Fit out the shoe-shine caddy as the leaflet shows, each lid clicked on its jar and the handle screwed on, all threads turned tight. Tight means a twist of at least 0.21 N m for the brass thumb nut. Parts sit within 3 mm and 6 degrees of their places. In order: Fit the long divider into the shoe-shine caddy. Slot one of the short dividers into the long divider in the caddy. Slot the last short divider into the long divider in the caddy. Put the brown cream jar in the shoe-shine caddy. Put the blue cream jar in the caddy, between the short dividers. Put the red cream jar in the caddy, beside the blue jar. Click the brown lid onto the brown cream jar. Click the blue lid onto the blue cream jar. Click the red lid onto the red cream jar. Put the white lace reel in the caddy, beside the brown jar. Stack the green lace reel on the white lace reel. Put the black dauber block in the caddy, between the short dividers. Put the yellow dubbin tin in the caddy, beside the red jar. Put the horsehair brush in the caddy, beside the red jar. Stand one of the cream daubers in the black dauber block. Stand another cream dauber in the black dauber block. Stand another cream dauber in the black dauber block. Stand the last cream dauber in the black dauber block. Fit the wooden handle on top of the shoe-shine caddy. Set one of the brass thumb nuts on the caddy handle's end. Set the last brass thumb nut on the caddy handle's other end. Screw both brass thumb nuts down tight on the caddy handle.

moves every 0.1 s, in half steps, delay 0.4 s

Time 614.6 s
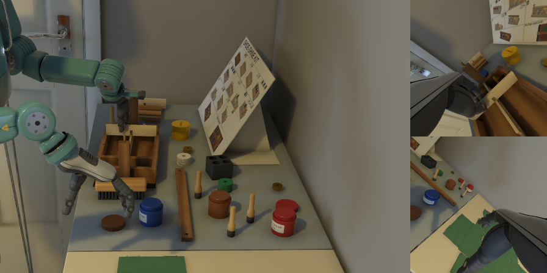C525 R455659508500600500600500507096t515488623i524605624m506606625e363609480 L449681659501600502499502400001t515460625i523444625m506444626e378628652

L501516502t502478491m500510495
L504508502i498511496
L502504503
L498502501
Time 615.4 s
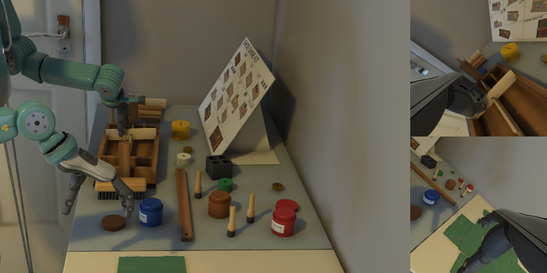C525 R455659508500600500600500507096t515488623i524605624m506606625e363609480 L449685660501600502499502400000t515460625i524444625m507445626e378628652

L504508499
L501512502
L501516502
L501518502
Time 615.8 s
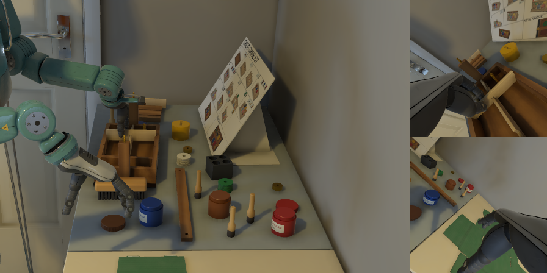C525 R455659508500600500600500507096t515488623i524605624m506606625e363609480 L449685659501600503499503400000t515460625i524444625m507444626e378628652

L501518502
hold
L500512500t504478491
hold
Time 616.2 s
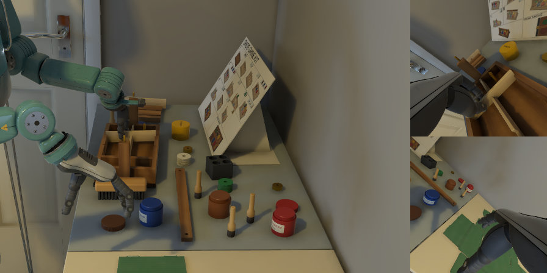C525 R455659508500600500600500507096t515488623i524605624m506606625e363609480 L449687659501600503499503400000t515460625i524444625m507445625e379628652

L501500502500500500500
hold
hold
hold
L500500500
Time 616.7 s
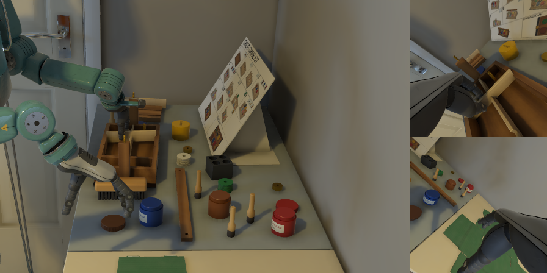C525 R455659508500600500600500507096t515488623i524605624m506606625e363609480 L450687659501600503499503400000t514460625i524444625m507445625e379628652

hold
hold
hold
Lt505479492
Lt502490497i499505498m499505498
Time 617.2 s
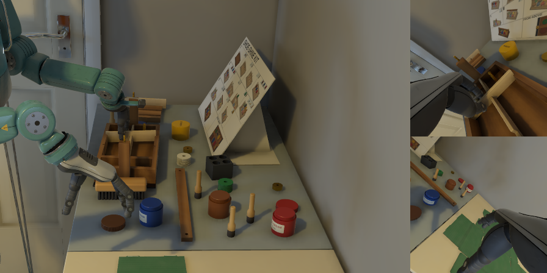C525 R455659508500600500600500507096t515488623i524605624m506606625e363609480 L450687659501600503499503400000t514460625i524444625m507445625e379628652

Lt499500500i500499500m500499500
Lt500501500
Lt500501500i500498500m500498500
Lt500502500i500498500m500498500
Lt500503500i500497500m500497500
Lt501505499i500496500m500497500
Li500499500m499498500
hold
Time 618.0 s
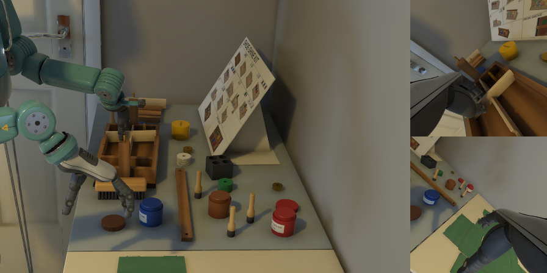C525 R455659508500600500600500507096t515488623i524605624m506606625e363609480 L450687659501600503499503400005t514462625i524442626m507442626e379628652

Lt500501500
L500488500
L500468500
L513452500498500501500t500499500
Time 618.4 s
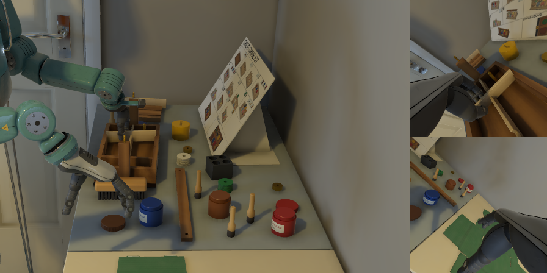C525 R455659508500600500600500507096t515488623i524605624m506606625e363609480 L450687659501600503499503400012t515466624i524439626m507439626e379628652

L532446503i500501500m500501500
L561458501498498501500t500495500i500506500m500506500
L587482502498496501500t500495500e594460504
L587502502497496500500t500495500i500506500m500506500e594452508
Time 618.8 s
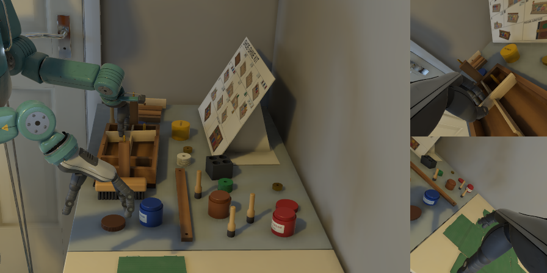C525 R455659508500600500600500507096t515488623i524605624m506606625e363609480 L450684659501600503499503400013t515467624i524440626m506439626e378628652

L562514506497496500500t500495500i499506500m500506500e572458505
L534514502t500495500e541472501
L513506500t500498500m500502499e518488501
Lt500493498i499505498m499504498e503500500
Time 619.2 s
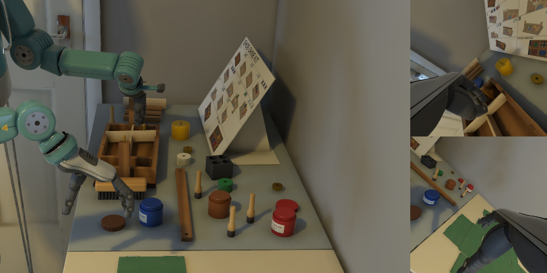C525 R455659508500600500600500507096t515488623i524605624m506606625e363609480 L464676660500600501501501400003t515463624i524445626m507445626e391624652

L500500500500500500500t501488495i499507497m499506496
Lt501485494i498507497m499507496
Lt501492497i499503498m500504498
Lt500498500i499501500m500501500
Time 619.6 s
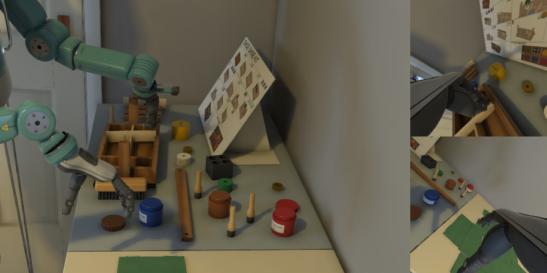C525 R455659508500600500600500507096t515488623i524605624m506606625e363609480 L471678660500600500502500400000t515459625i524449626m507449626e401617652

L500504500
L500508500
L500510500t500498499
L500512500
L500512500
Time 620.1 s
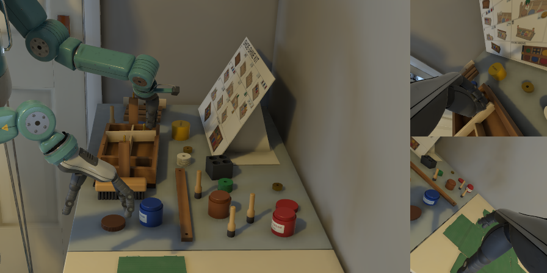C525 R455659508500600500600500507096t515488623i524605624m506606625e363609480 L471678660500600500502500400000t515457624i524449625m506450625e401617652

L500512500
L500510500t501497499
L501510502e505496506
L501512502e506496508
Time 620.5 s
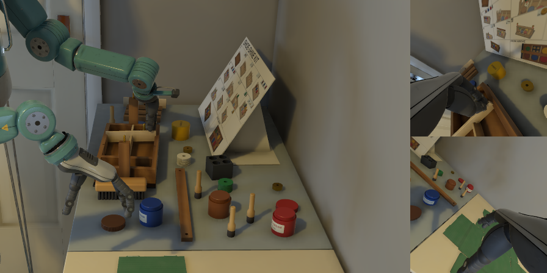C525 R455659508500600500600500507096t515488623i524605624m506606625e363609480 L471680660500600500502500400000t515458624i524450626m506450625e401617652

L500512500t500496499e505496504
L497512500e504496502
Le503498500
Lt500497499
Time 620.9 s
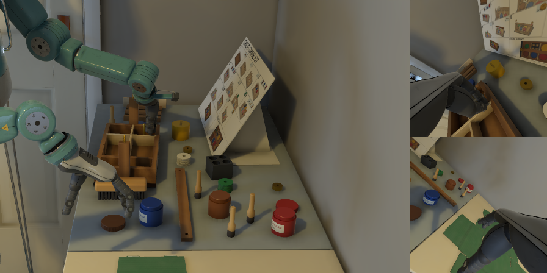C525 R455659508500600500600500507096t515488623i524605624m506606625e363609480 L471683660500600500502500400000t515459624i524450626m506450625e402616652

L500506500498500501500
hold
hold
hold
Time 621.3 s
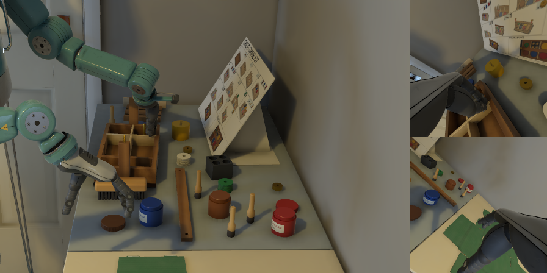C525 R455659508500600500600500507096t515488623i524605624m506606625e363609480 L471684660500600500502500400000t515458624i523450626m506450625e403615652

hold
L499490498
L499478498
L500480503
L498492501
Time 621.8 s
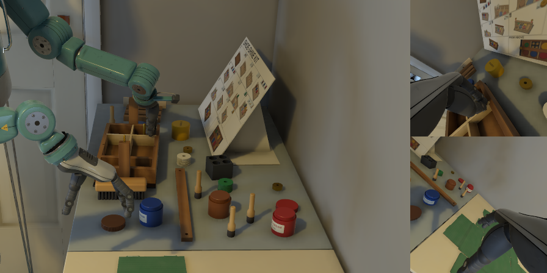C525 R455659508500600500600500507096t515488623i524605624m506606625e363609480 L471684660500600500502500400000t515459624i523450626m506450625e403615652

hold
hold
hold
hold
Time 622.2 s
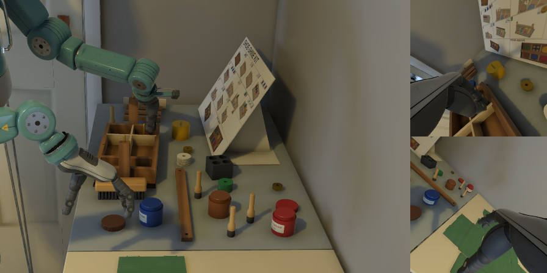C525 R455659508500600500600500507096t515488623i524605624m506606625e363609480 L471681660500600500502500400000t515459624i523450626m506450625e402616653

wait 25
L502498503i500500499
L511488517t501498500i500499500m500499500
L518478537t500505500i501493501m501493500
L529480564t500510500i502487501m501487501
L534488587t500511500i502486501m500487500
L529496601i500488500
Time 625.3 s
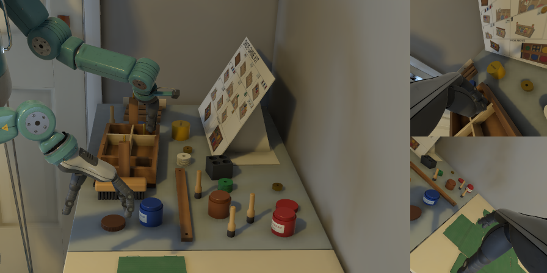C525 R455659508500600500600500507096t515488623i524605624m506606625e363609480 L471681660500600500502500400000t515459624i523450626m506450625e402616653

L517500605500502500500i499494499
L496500604
L478500603
L457502596
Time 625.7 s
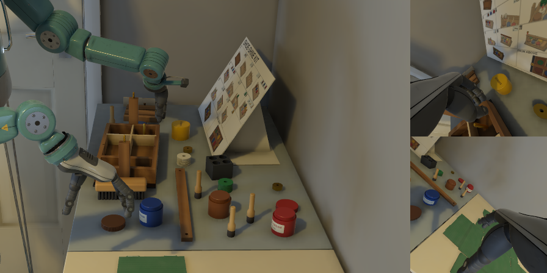C525 R455659508500600500600500507096t515488623i524605624m506606625e363609480 L477677676500600500502500400015t515468625i525439626m506437625e406613659

L441502588
L430502576500502500500e421528568
L426502564e422522562
L437502546
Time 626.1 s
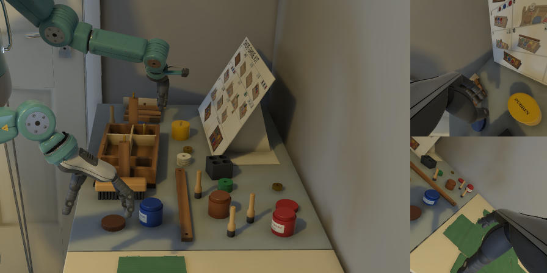C525 R455659508500600500600500507096t515488623i524605624m506606625e363609480 L475677698500600500501500400020t515471625i524435626m506435625e405611670

L457500530
L478500514
hold
hold
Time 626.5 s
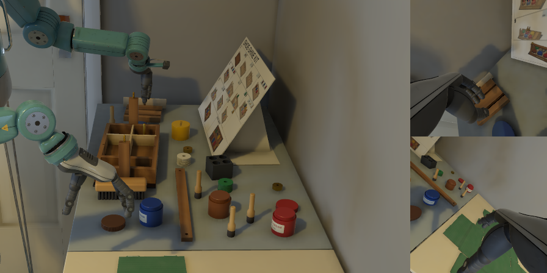C525 R455659508500600500600500507096t515488623i524605624m506606625e363609480 L462677712500600500500500400020t515471625i524435626m506435625e390617684

hold
B504500500
B517500500
B531500500
B538500500
